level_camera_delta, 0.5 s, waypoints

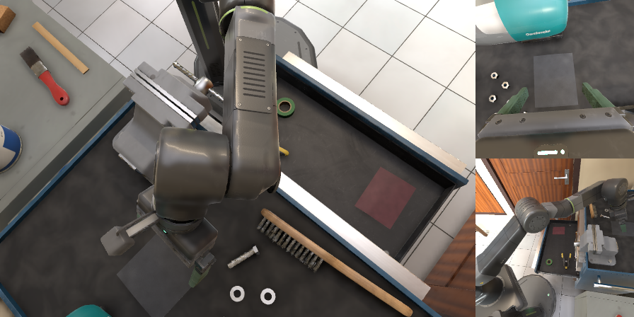R -172 534 23, -34 87 -36, -72 0 69, 110. Camera 1551, -11 95 30, 99 12 0

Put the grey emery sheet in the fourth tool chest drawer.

R488544491500500500501
